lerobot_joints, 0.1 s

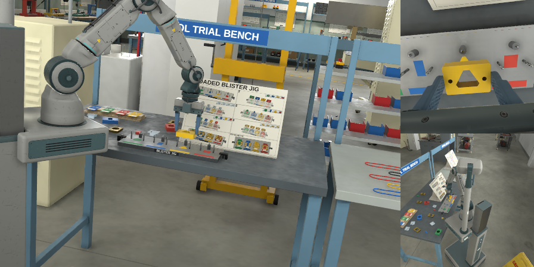R joints 13 37 1 108 -1 35 -47, 539 -106 933, 0 0 -100, 58 -82 0, 72. Torso joints 593. Base. Camera -679 -1470 1423, 66 70 -26, 74 -66 11
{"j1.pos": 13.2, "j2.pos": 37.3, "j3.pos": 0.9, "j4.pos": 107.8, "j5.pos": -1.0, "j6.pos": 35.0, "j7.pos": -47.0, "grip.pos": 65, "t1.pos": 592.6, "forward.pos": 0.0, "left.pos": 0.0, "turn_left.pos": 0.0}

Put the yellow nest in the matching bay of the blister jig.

{"j1.pos": 12.9, "j2.pos": 38.8, "j3.pos": 1.0, "j4.pos": 108.2, "j5.pos": -1.0, "j6.pos": 33.1, "j7.pos": -46.7, "grip.pos": 56, "t1.pos": 592.7, "forward.pos": 0.0, "left.pos": 0.0, "turn_left.pos": 0.0}
